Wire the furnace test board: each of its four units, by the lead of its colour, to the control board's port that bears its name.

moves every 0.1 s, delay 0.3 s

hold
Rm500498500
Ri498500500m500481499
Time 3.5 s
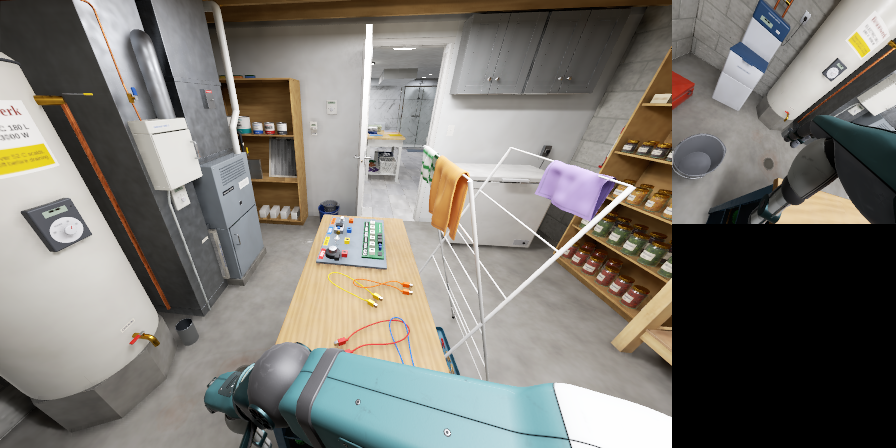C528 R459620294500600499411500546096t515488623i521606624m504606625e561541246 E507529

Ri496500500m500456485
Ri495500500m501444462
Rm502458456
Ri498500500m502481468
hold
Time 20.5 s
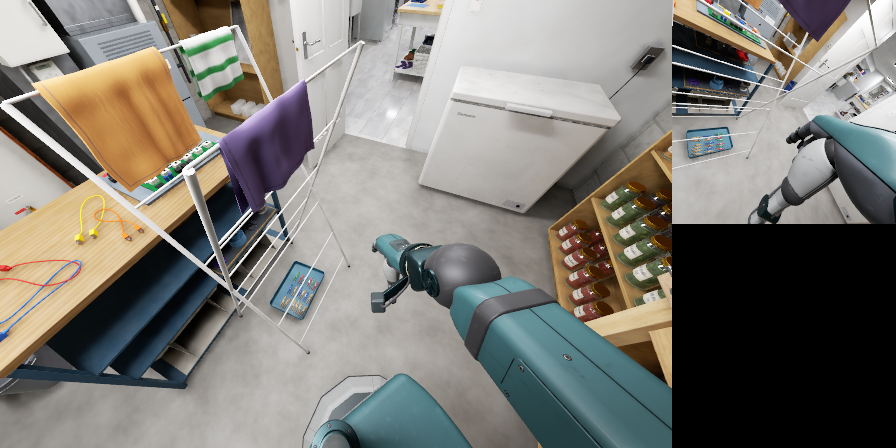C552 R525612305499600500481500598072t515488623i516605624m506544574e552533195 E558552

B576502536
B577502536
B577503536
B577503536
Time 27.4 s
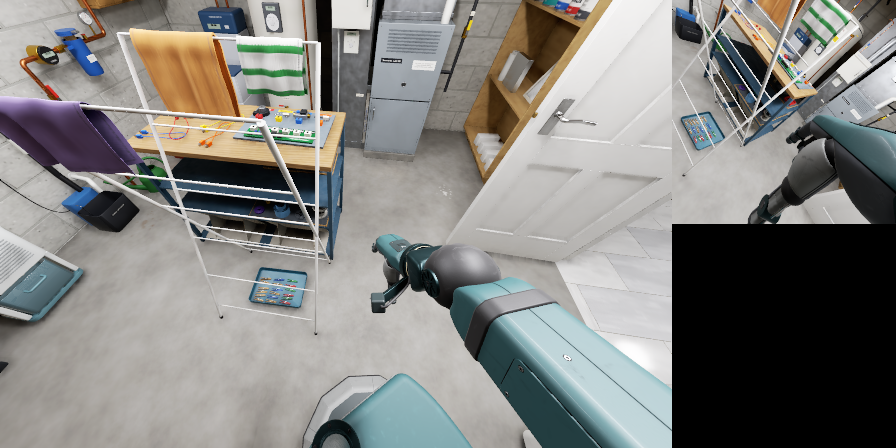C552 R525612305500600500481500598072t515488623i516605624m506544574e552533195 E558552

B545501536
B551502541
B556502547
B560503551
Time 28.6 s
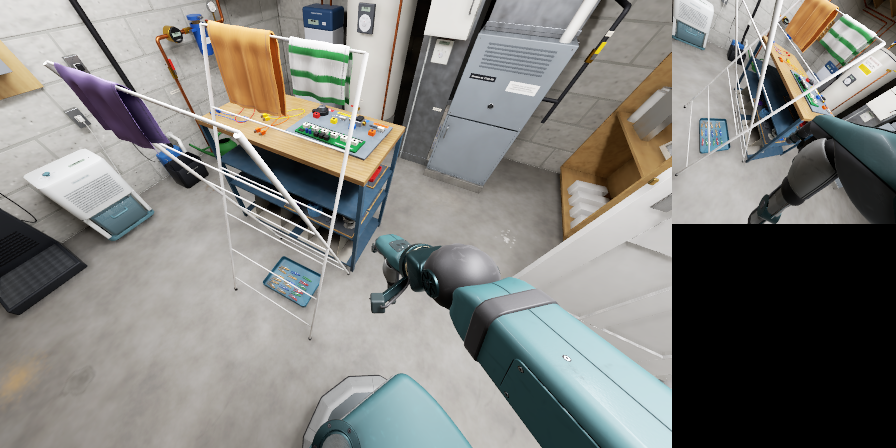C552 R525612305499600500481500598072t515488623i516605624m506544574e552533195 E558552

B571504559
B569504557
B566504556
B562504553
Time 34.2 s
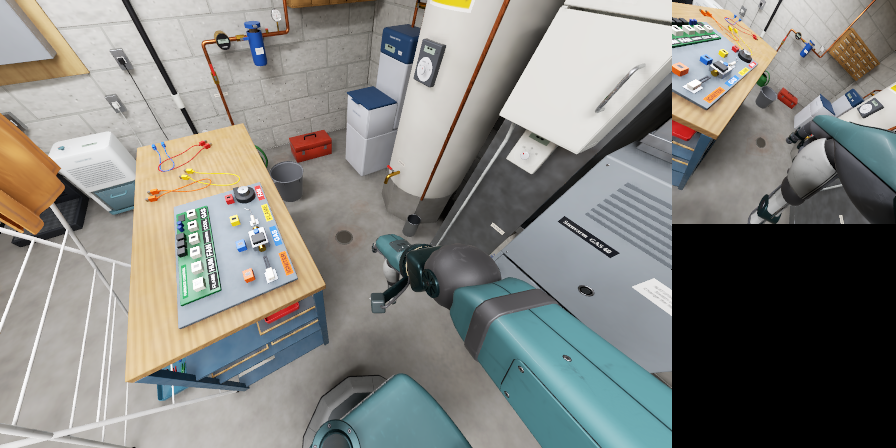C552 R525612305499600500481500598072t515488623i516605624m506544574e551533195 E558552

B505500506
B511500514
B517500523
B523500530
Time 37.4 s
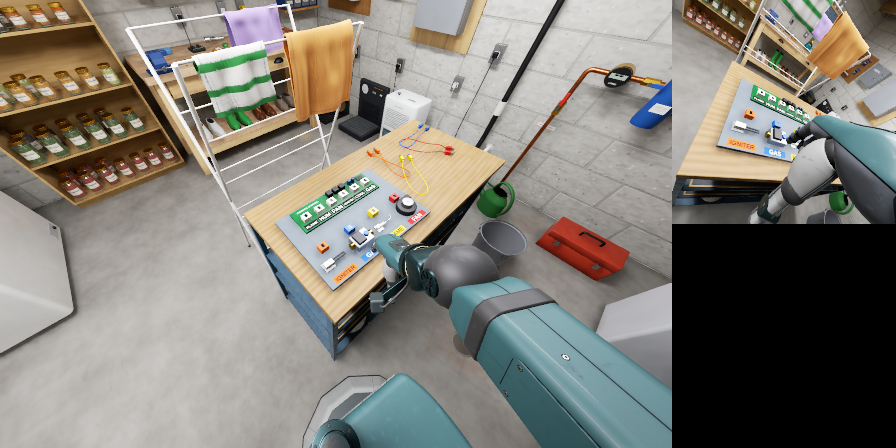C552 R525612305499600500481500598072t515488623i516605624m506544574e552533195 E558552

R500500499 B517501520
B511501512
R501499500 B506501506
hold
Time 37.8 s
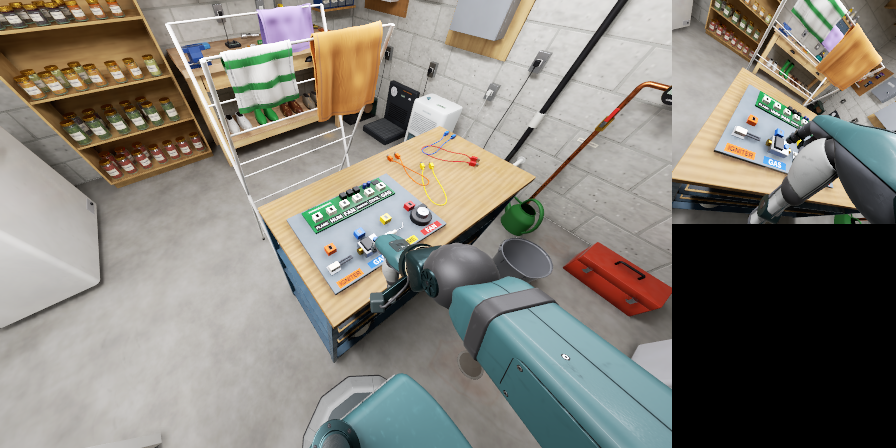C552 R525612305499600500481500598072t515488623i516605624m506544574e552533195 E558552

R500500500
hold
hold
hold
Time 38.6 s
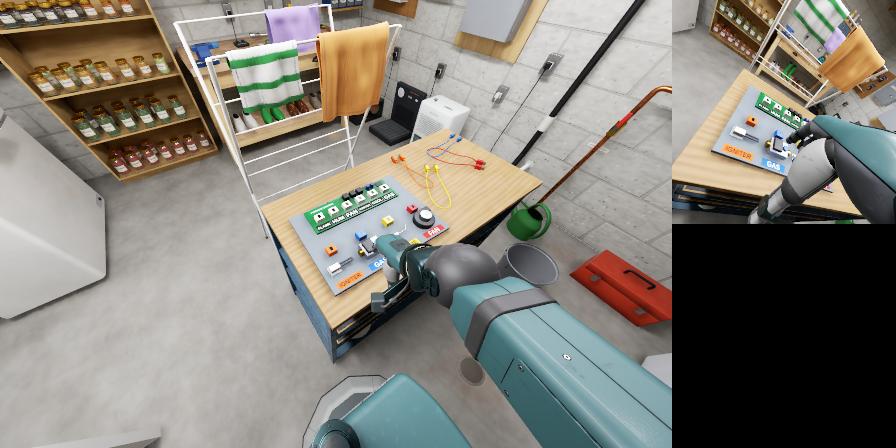C552 R525612305499600500481500598072t515488623i516605624m506544574e552533195 E558552

R500494500e500494500
R500486500e500486500
R500478500e500480500
R500475500e500479499
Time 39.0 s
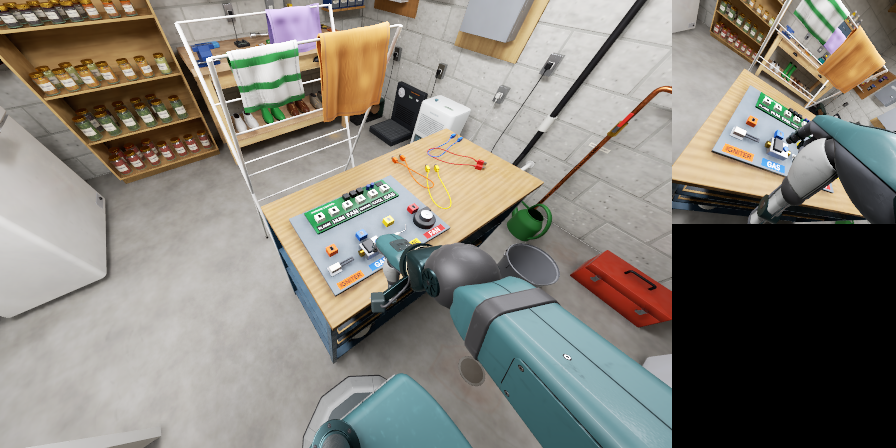C552 R525612305499600500481500598072t515488623i516605624m506544574e552534195 E558552

R500475500e500479499
R500478500e500479500
R500484500e500479501
Re500486502
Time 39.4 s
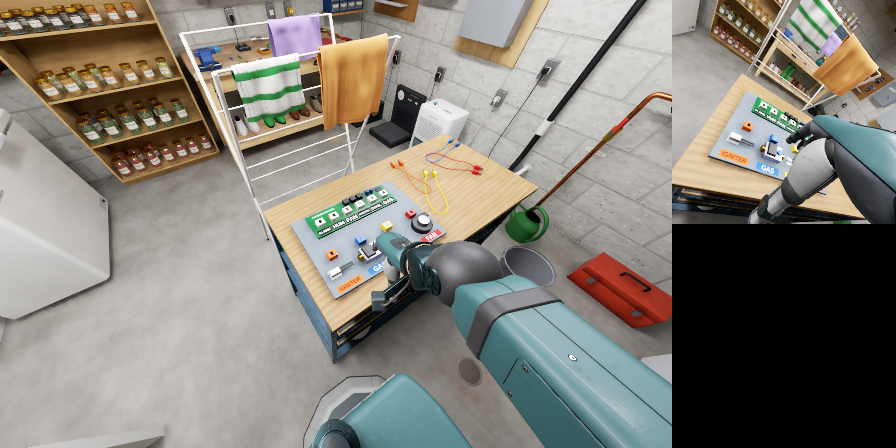C552 R525611305499600500481500598072t515488623i516605624m506544574e552535195 E558552

hold
hold
hold
hold
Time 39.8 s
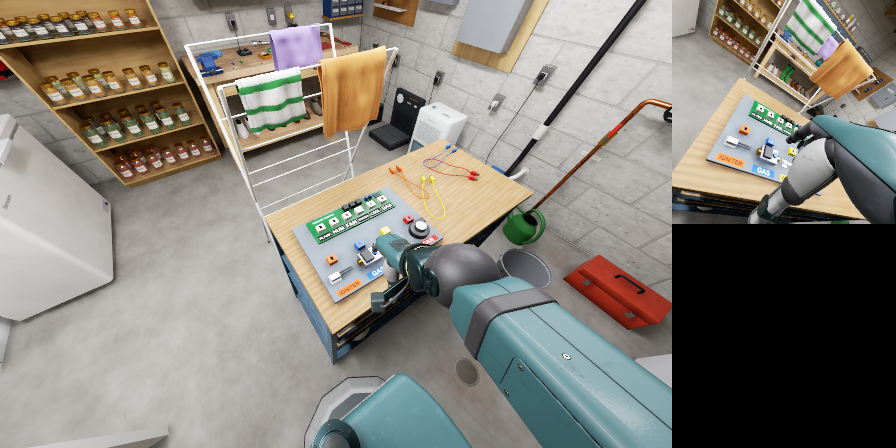C552 R525612305499600500481500598072t515488623i516605624m506544574e552533195 E558552

R502503507500508505500t500505501i499495501
R503508516499516510500t500512501i499489501
R505512523498521514500t500513501i500487501
R505514526499524516500t500513500i500487500
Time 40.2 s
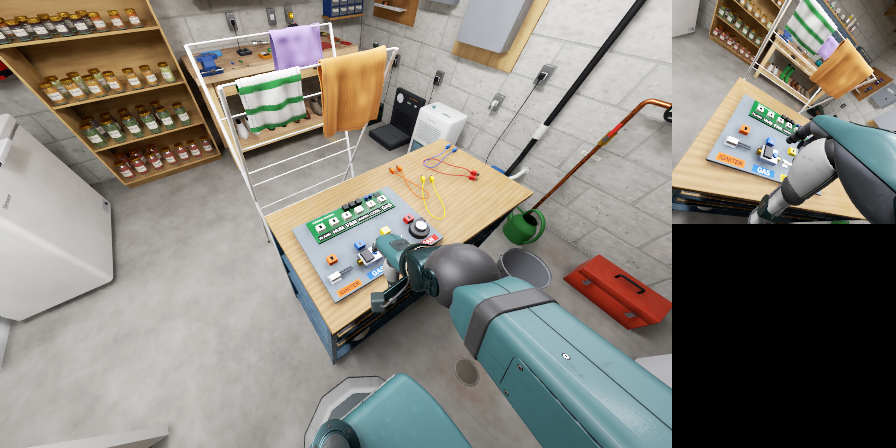C552 R525612306499600500482500598072t515488623i516605624m506544574e552533195 E558552

R506514526500526517500t500512500i500487500
R507514526500526518500t500513500i500487500
R507511526502525518500t500513500i500487500
R506508526504525519500t500512500i500488500
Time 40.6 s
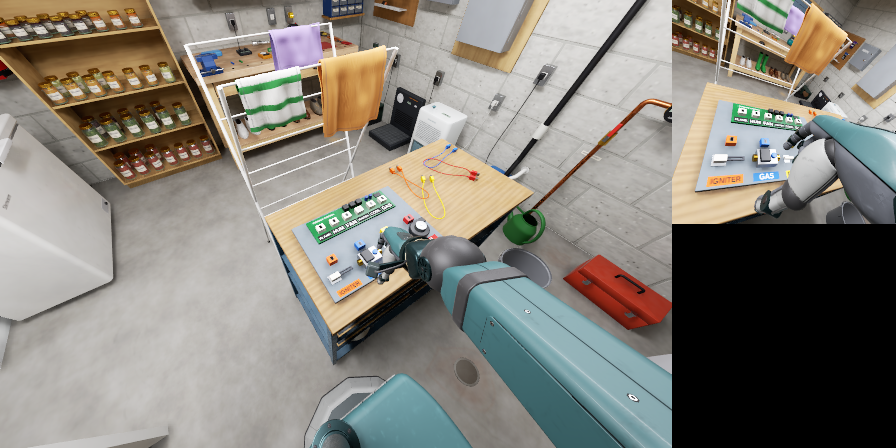C552 R526617315478598501514502599048t515503624i515589625m506544574e550532204 E558552

R506505525505524519500t500510500i500488500
R506503525506523520500t500509500i500495500
R506502525506522520500t500507500i500496500
R506502524506521520500t501510498i502487497m500500499
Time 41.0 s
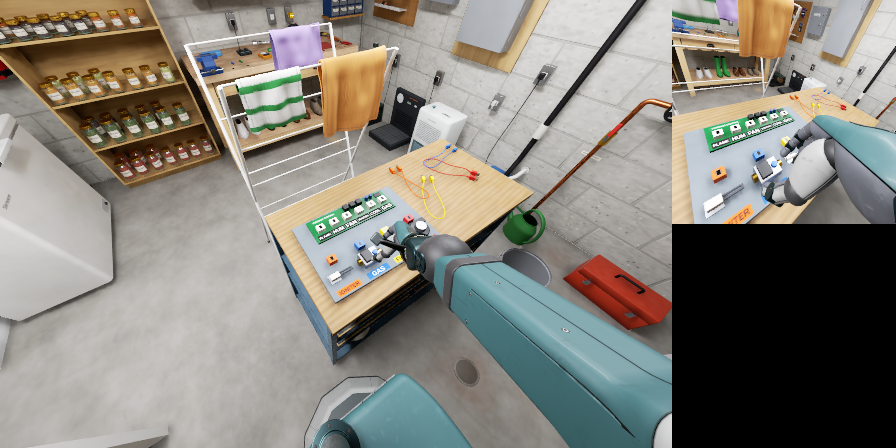C552 R527621328453586519551509586023t515519624i515572625m506544574e548532216 E558552

R505502520506517517500t500502500i500498500m500500501
R503501515505512513500t501514496i502486496m500500499
R502500508503507508500t499497501i499505502m500500501
Ri499505501
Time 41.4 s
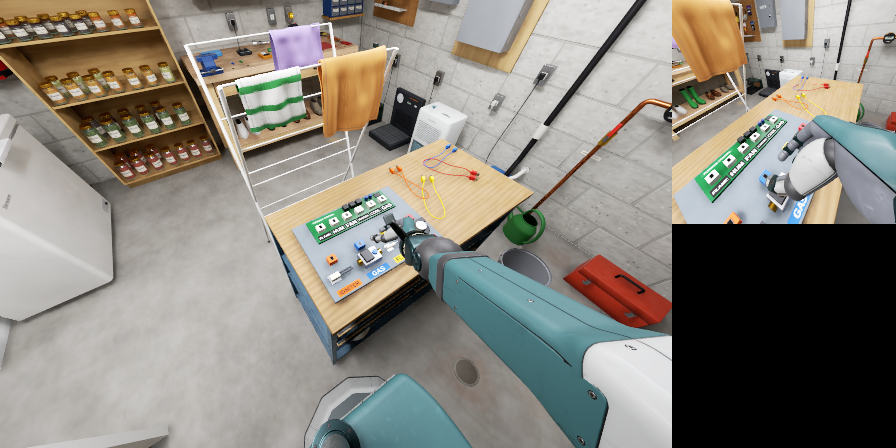C552 R528621339440568541570520569009t516529624i516562624m506543574e547532223 E558552

hold
hold
Rt500499500 B500500501
B504500509
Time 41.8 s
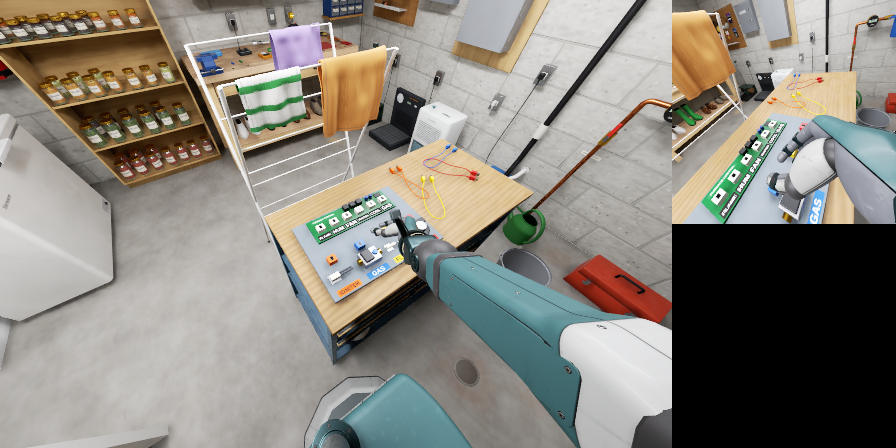C552 R529621342438563547572523565012t515528624i516565625m506543575e547533225 E558552

B511500524
R500501500 B520501541
B526501553
R499500500 B531501561
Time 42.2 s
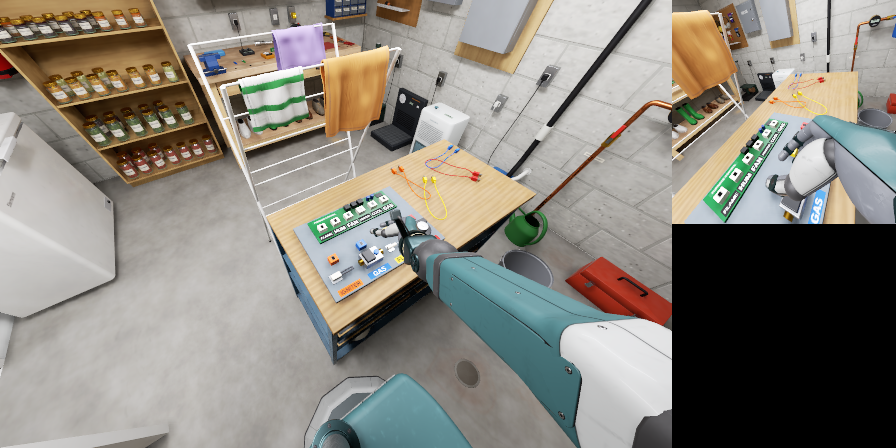C552 R529621342438563547572523565014t515526624i515567625m506544575e548533225 E558552

B532502565
B532502566
B528501560
B524501549
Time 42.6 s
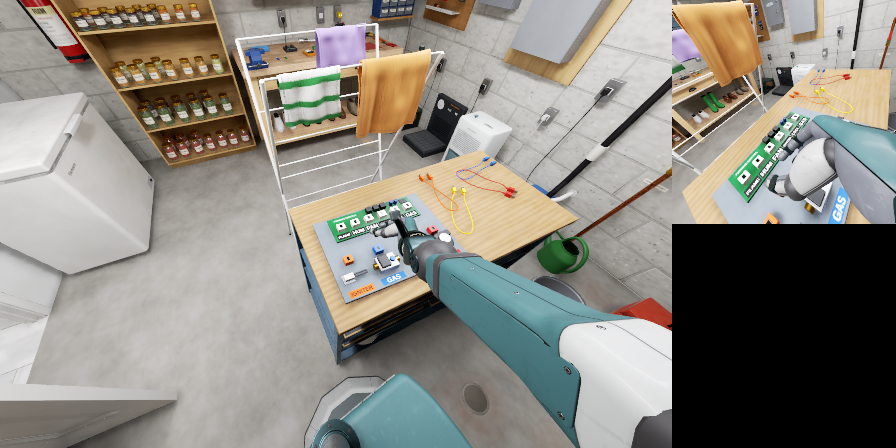C552 R528621341438563547572523565014t515526624i515567625m506544575e546533224 E558552

B517501537
R500500500 B509500521
B504500502
R500499499 B508500484
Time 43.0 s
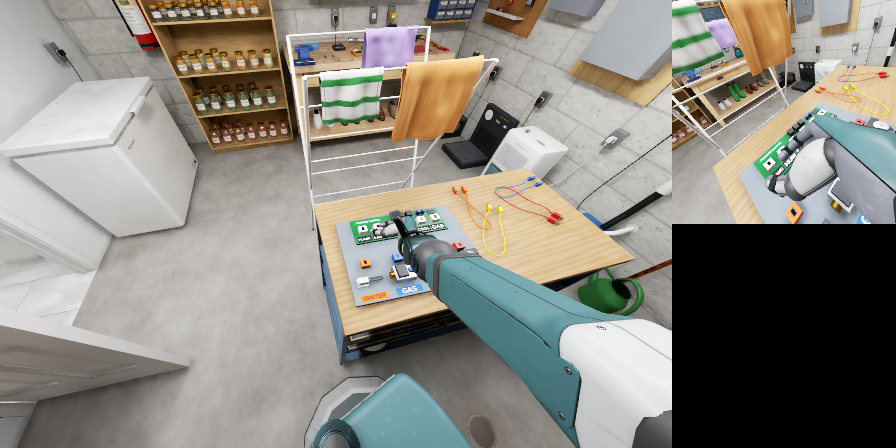C552 R528621341438563546572523565014t515526624i515567625m506544575e547533224 E558552

B518500466
R504501501 B527499449
B533498435
B535498429
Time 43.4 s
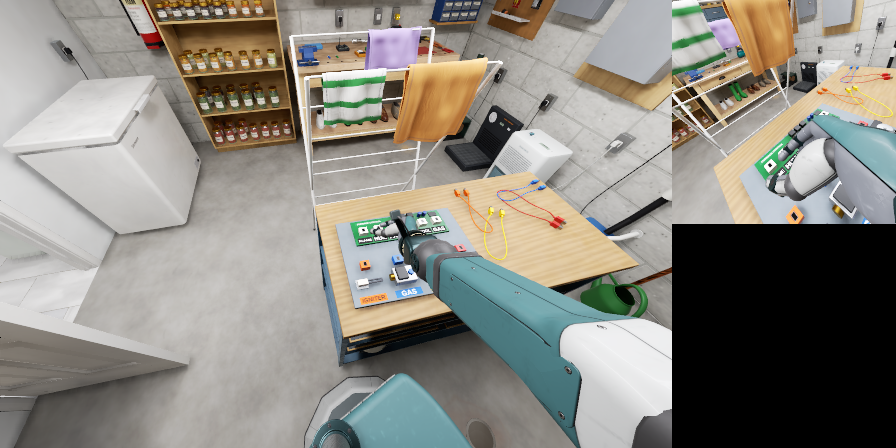C552 R529621342438563547572523565014t515526624i515567625m506544575e547533225 E558552

R501499499500500500500 B535498430
B532498436
B526498446
R499500500 B518499462
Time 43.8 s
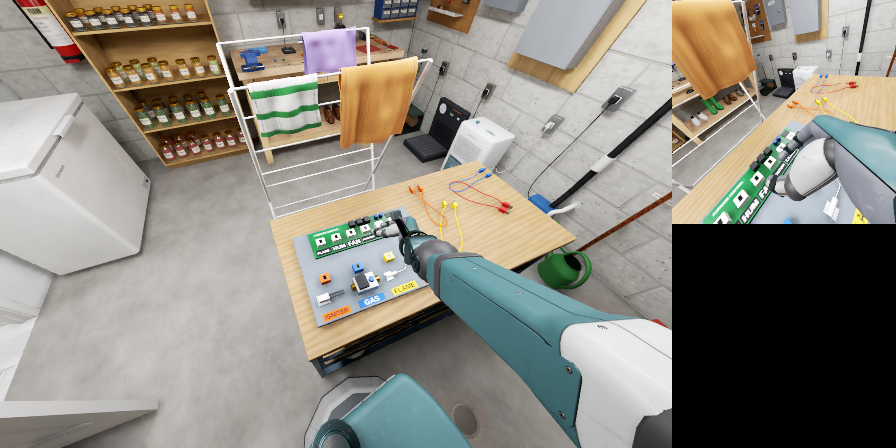C552 R529622341438563547572523565014t515526624i515567625m506544575e545533224 E558552

B509499482
R498500499
R498499499
hold
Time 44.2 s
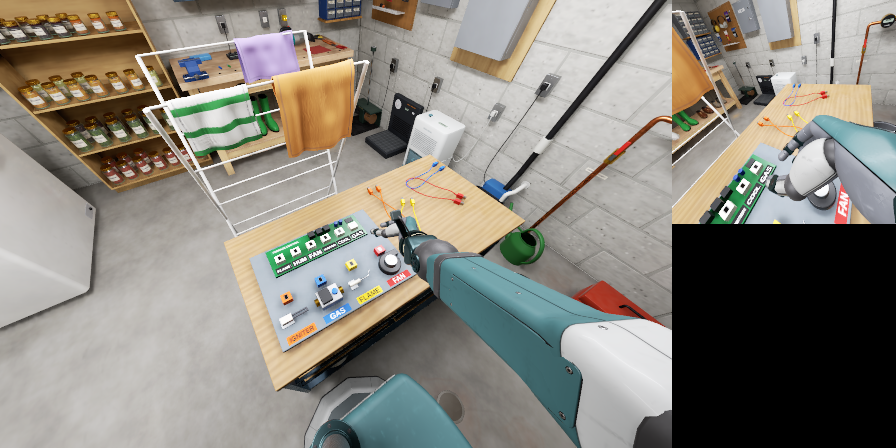C552 R529622341438563547572523565014t515526624i515567625m506544575e547533225 E558552

hold
hold
hold
R503503516500501500500 B500500500
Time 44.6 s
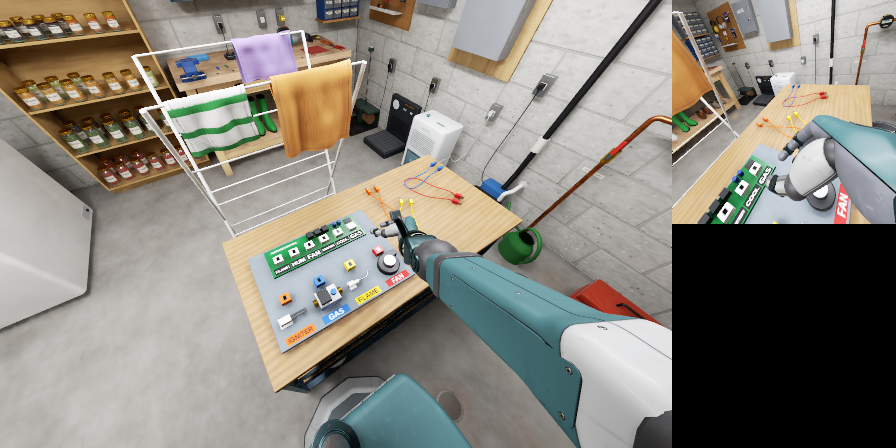C552 R529621341438563547572523565014t515526624i515567625m506544575e547533225 E558552

R507507534500502500500
R510510549500503500500
R511510554500503500500
R512510556500503500500
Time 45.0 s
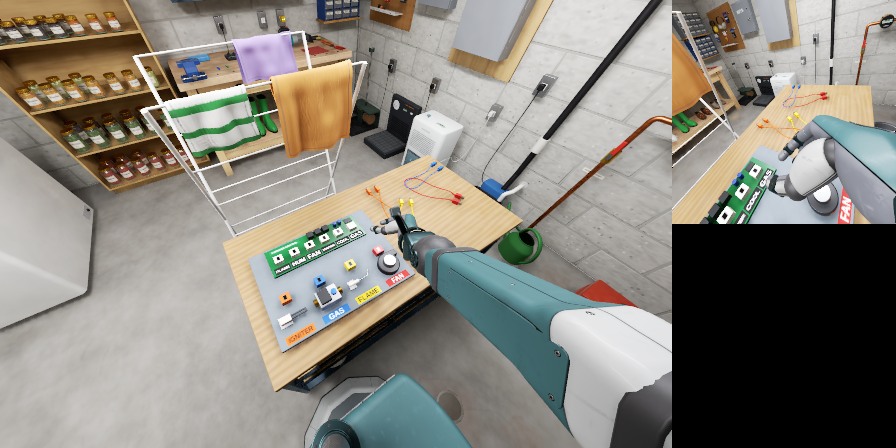C552 R529622346438563547573523565014t515526624i515567625m506544575e547533227 E558552

R513511557
R513511557501503500500
R514510557
R514510557501502500500
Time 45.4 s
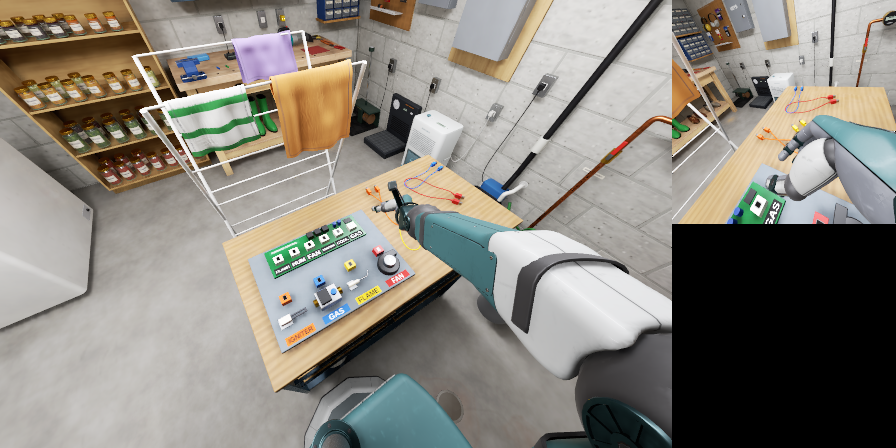C552 R534627371440564549575523562014t515526624i515567625m506544575e547542252 E558552

R514511557501502500500
R513511557501502500500
R513511557501502500500
R513517555501502500500
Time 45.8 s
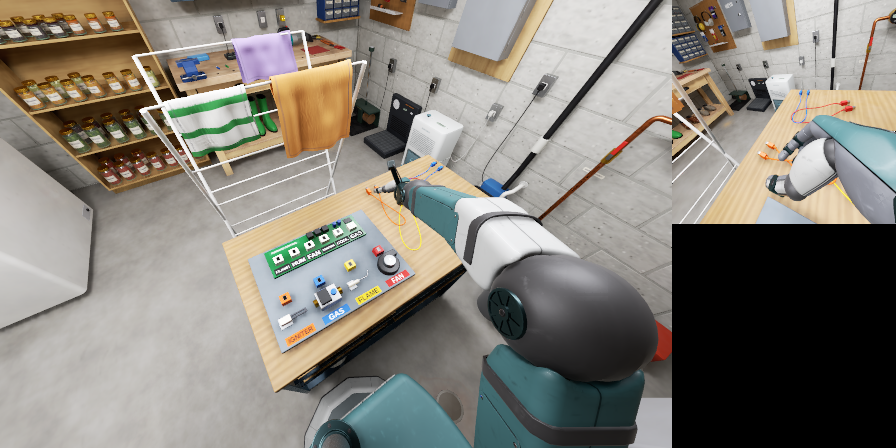C552 R539632395442564551577523559014t515526624i515567625m506544575e548555270 E558552

R513525551
R511536541501502500500
R508543531
R506541522
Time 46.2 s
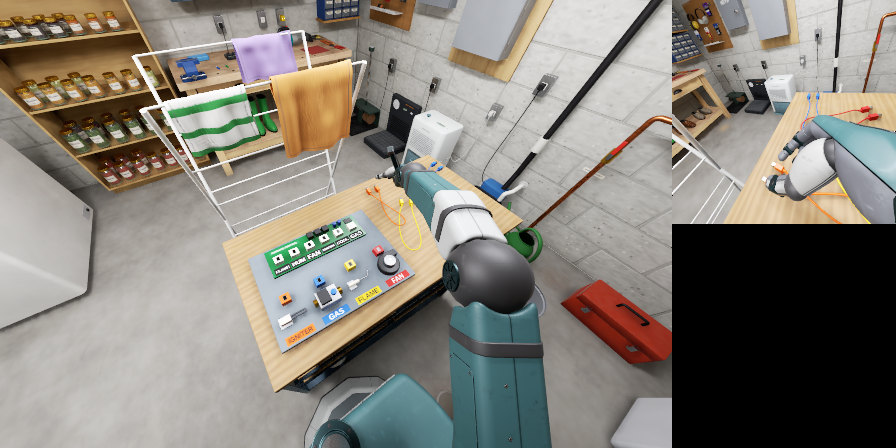C552 R543639418443564552578523558014t515526624i515567625m506544575e550578287 E558552

R505533516
R503518508
hold
R501499500
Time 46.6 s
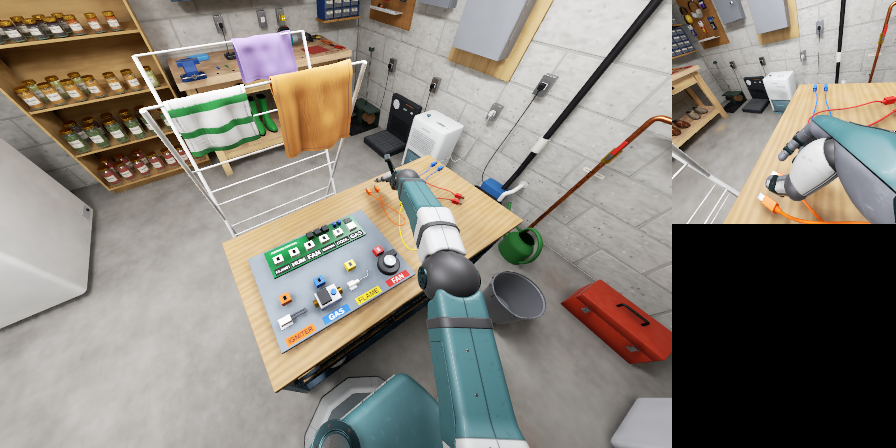C552 R545654428443564552579523557014t515526624i515567625m506544575e551597294 E558552

hold
hold
R493504496500499500500
R486509491500498500500
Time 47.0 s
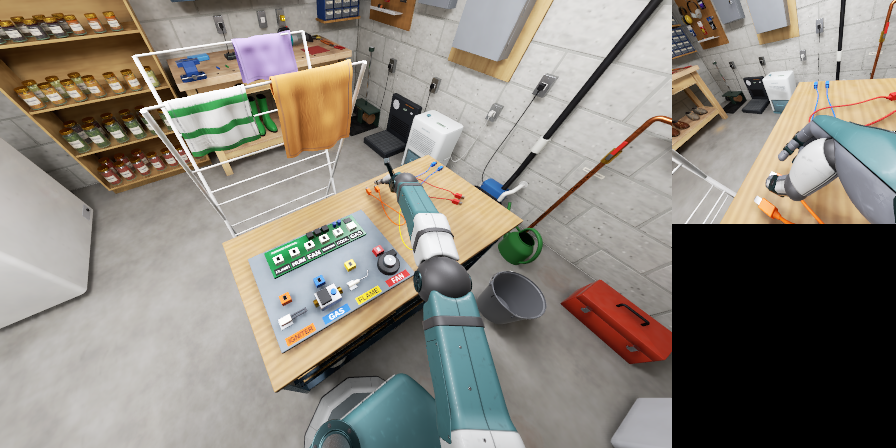C552 R546657430444563553579523557014t515526624i515567625m506544575e551604296 E558552

R482512489500498500500
R483513489500498500500
R486515493500498500500
R490515497
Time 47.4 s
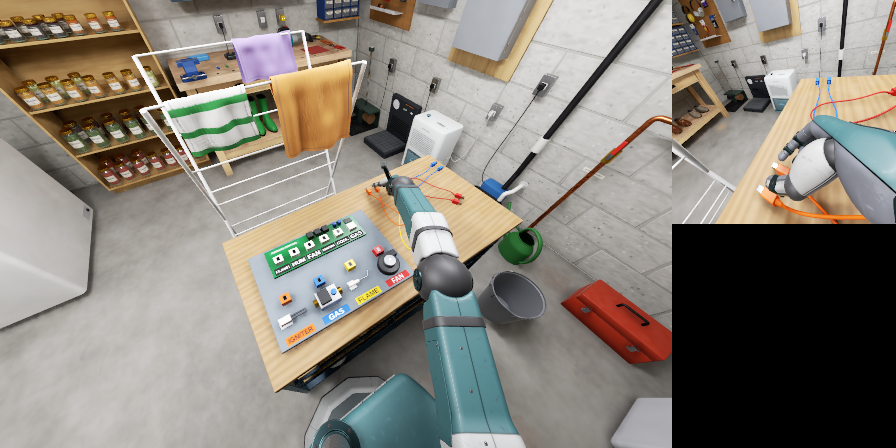C552 R541661427442563552578523559014t515526624i515567625m506544575e549600295 E558552

R494514500
R497510501
R498508500
R498508500499500500500t500504500i499499501
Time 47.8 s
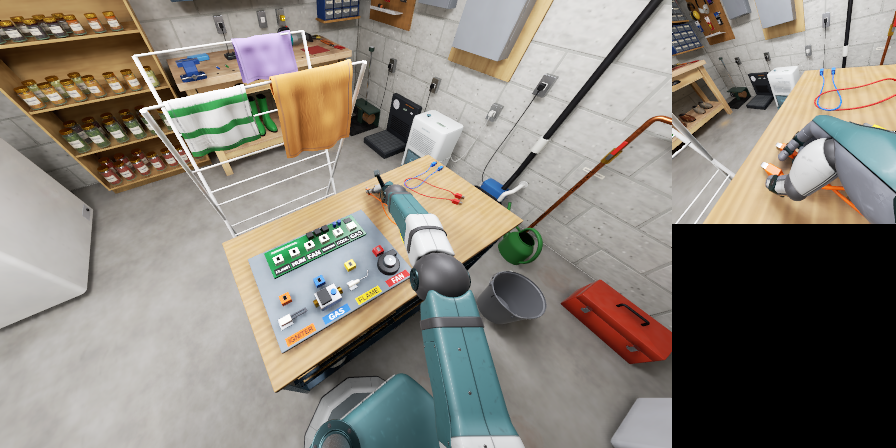C552 R537666425441563551577522560013t515526624i516566625m506543575e547600295 E558552

Ri499500500m500500499
Rt501509498i500497499m500500497
Rt501509498i500496499
R499506500m500500497
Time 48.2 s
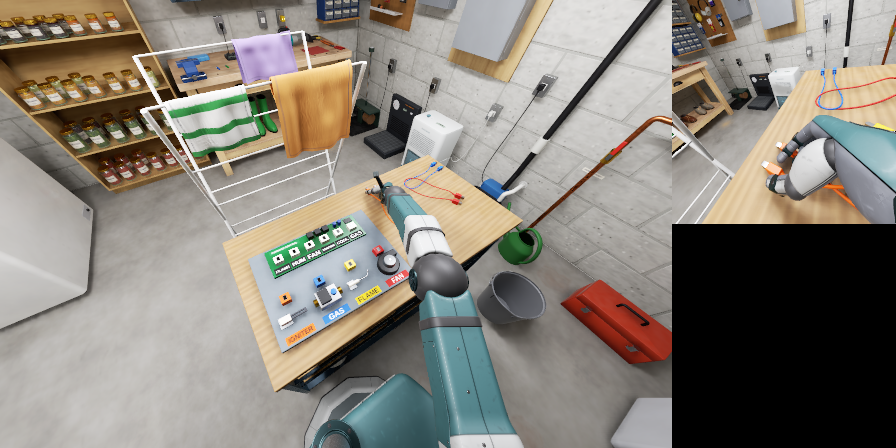C552 R537667425441563551576522561010t515528624i517561625m506543575e547601296 E558552

Ri499500500m500500497
R499506499t500506499i499499500m500500497
Rt500505499i499500500m500500497
Rm500500497
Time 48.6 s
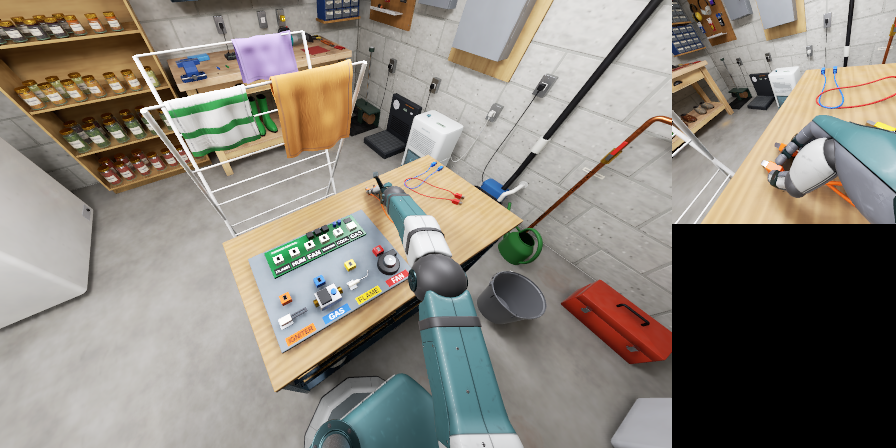C552 R537667426441563551576522561002t516533624i517557624m506544571e547601296 E558552

Ri500499500m500500497
R500507500499500500500t500505499m500500497
R500507500498497496500m500500497
R499508501498494492500m500500497
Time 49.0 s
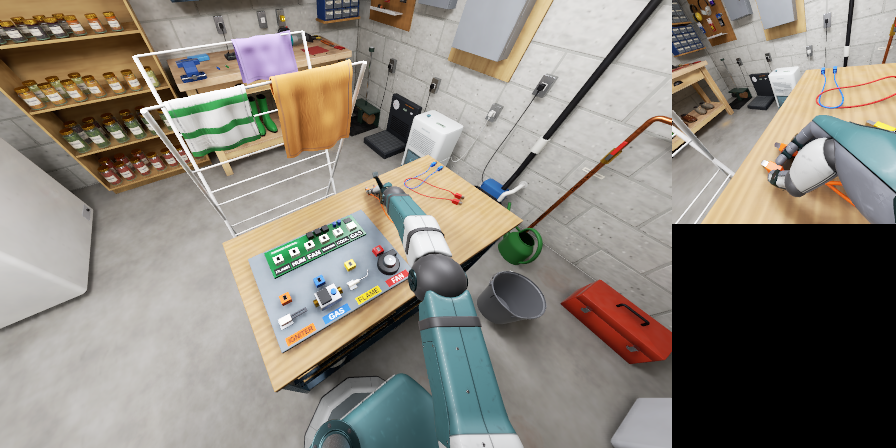C552 R537667425441563551576522561002t516533624i517557624m506544568e547601296 E558552

R499507501497491490500
R499506501497490489500t498506498m500501498
R499503502497491490500t498508498i500496499
R499500501497493492500
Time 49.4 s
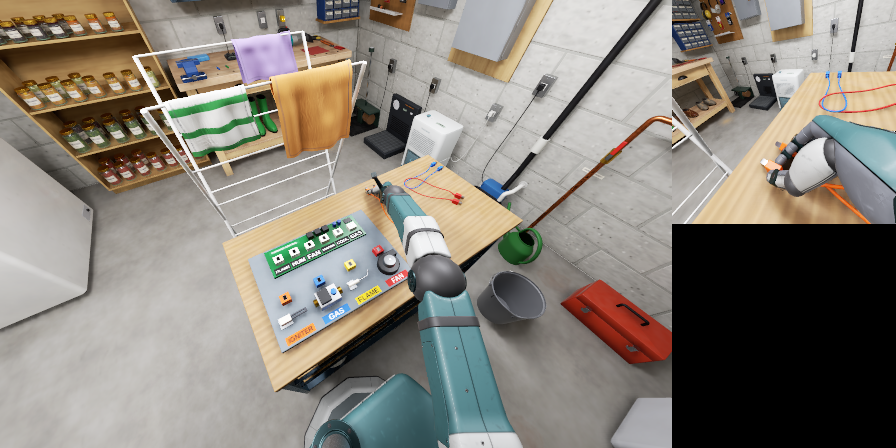C552 R537668425444569545573516566003t517533624i517557624m506544564e547603296 E558552

R500500501498496495500
R500501500499498498500
hold
Rt499506499i501494498
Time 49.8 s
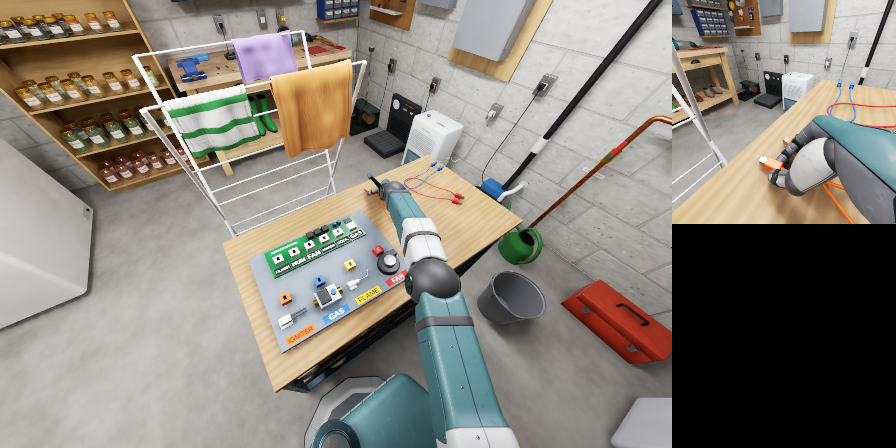C552 R536669425448577537568510573003t516534624i516558625m506545563e547608297 E558552

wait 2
R499483500t499510497i502490497m500500501
R498464499500499499500t499514495i502487495
R496447498501496497500
R493443495501494494500t501509497i501490496
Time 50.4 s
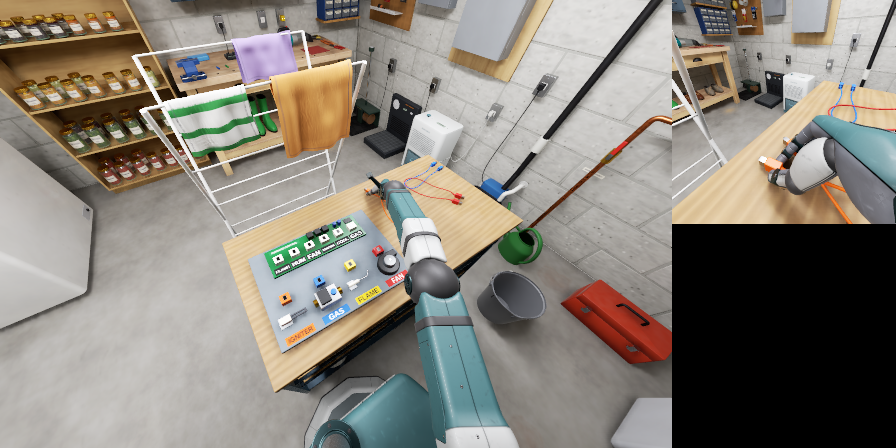C552 R536669425448577537567510573003t515534624i516558625m506545563e547608297 E558552

R486444493502489490500t502505499i501494498m500500499
R479451489503484485500
R474469486504480482500m500501500
R472486485504478480500m500500501
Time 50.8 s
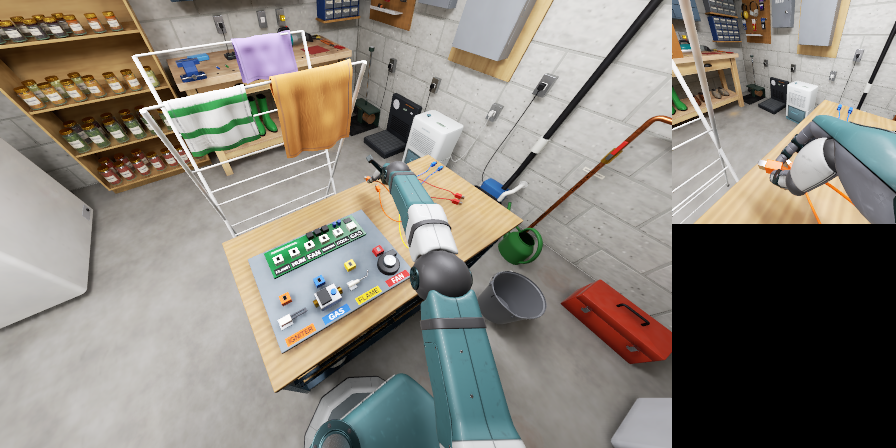C552 R533644423452581534561503579002t513534624i516558624m507545563e546592293 E558552

R470496485504477479500
R469499485504477479500
R469499484505477479500
R470499484506478479500
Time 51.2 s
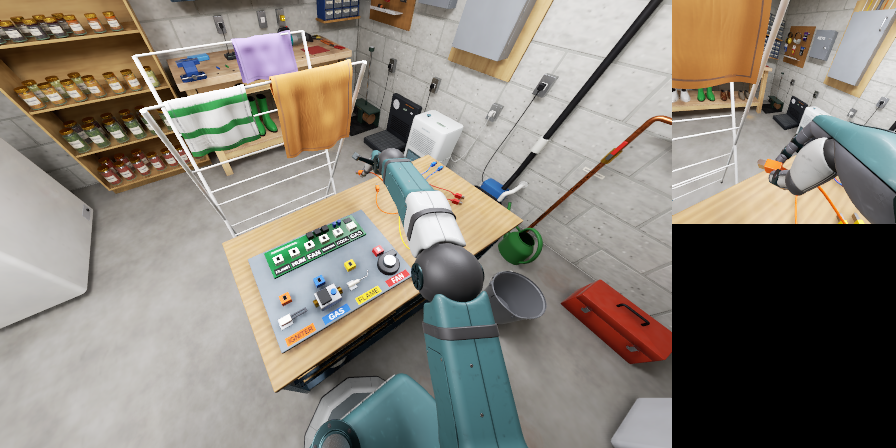C552 R524636418465590527536487592003t514534624i517558625m507545563e543583290 E558552

R469500483506478479500
R469500483506478478500
R469500483507478478500
R470500482507478479500
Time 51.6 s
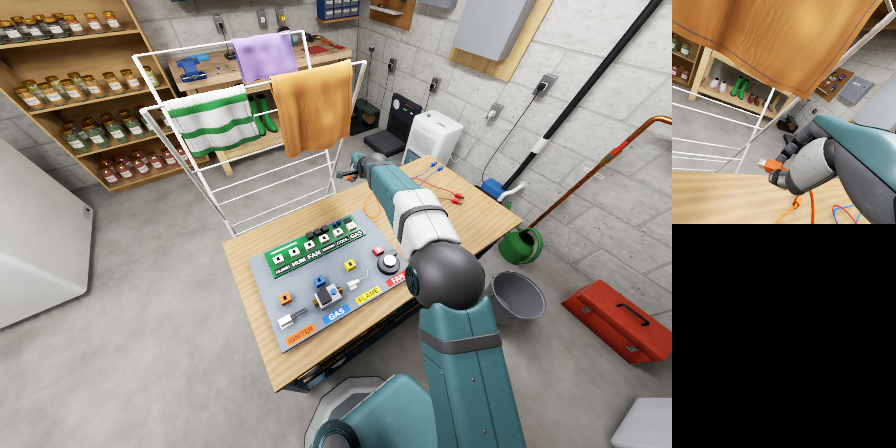C552 R511636411489596527494472596002t514534624i517558625m507545563e536574284 E558552

R470500482507479479500
R470500482508479479500
R470502482509479478500
R471501482509479478500
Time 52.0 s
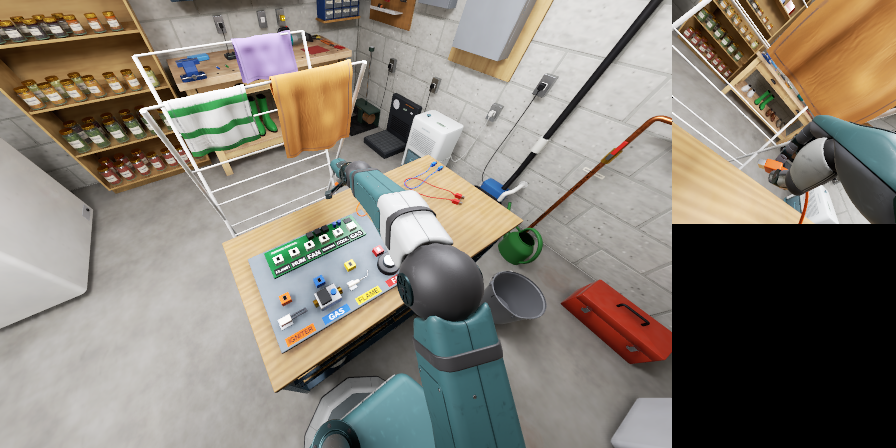C552 R501636404507593535460470587003t514534624i517558625m507545563e533570281 E558552

R471501482510479478500
R471501482510480479500
R474502483510482481500
R477501485509484483500
